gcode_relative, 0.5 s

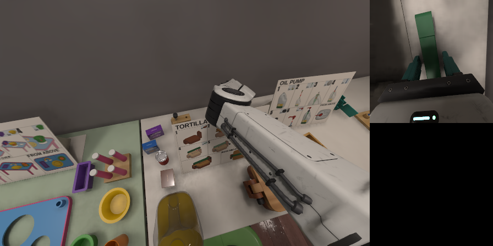R 824 -115 21, 0 37 -93, 100 2 0, 54. Base. Camera 506 178 680, 47 -12 -87, -25 -97 0

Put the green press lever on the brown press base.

G91 G1 X-0.4 Y0.7 Z0.0 A0.1 B0.2 C-0.2 S5.5
